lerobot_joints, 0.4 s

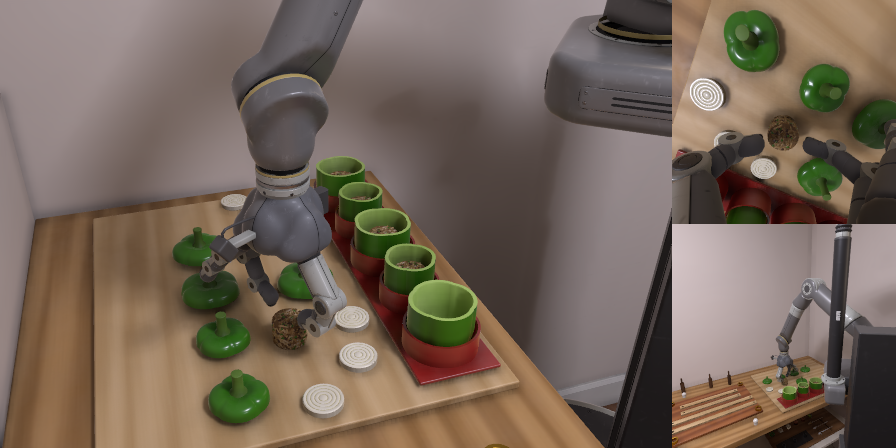R joints -52 50 1 101 -13 34 68, 396 436 56, 2 -1 -100, 94 -35 2, 46, tips 0 -36 158, 30 124 157, 0 33 160, -30 125 157. Torso joints 912. Base. Camera 62 1021 569, 36 -79 -50, -91 -41 -1
{"j1.pos": -51.9, "j2.pos": 50.1, "j3.pos": 1.3, "j4.pos": 100.6, "j5.pos": -12.6, "j6.pos": 33.8, "j7.pos": 67.9, "grip.pos": 30, "thumb_x.pos": 0.0, "thumb_y.pos": -35.7, "thumb_z.pos": 158.1, "index_x.pos": 30.3, "index_y.pos": 124.5, "index_z.pos": 156.6, "middle_x.pos": 0.0, "middle_y.pos": 33.2, "middle_z.pos": 160.5, "ring_x.pos": -30.3, "ring_y.pos": 124.7, "ring_z.pos": 156.6, "t1.pos": 912.5, "forward.pos": 0.0, "left.pos": 0.0, "turn_left.pos": 0.0}

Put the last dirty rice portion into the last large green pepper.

{"j1.pos": -52.0, "j2.pos": 51.4, "j3.pos": 1.2, "j4.pos": 100.2, "j5.pos": -12.3, "j6.pos": 32.7, "j7.pos": 68.4, "grip.pos": 30, "thumb_x.pos": 0.0, "thumb_y.pos": -35.2, "thumb_z.pos": 158.2, "index_x.pos": 30.3, "index_y.pos": 123.8, "index_z.pos": 156.9, "middle_x.pos": 0.0, "middle_y.pos": 33.3, "middle_z.pos": 160.4, "ring_x.pos": -30.3, "ring_y.pos": 124.4, "ring_z.pos": 157.0, "t1.pos": 912.5, "forward.pos": 0.3, "left.pos": 0.0, "turn_left.pos": 0.0}
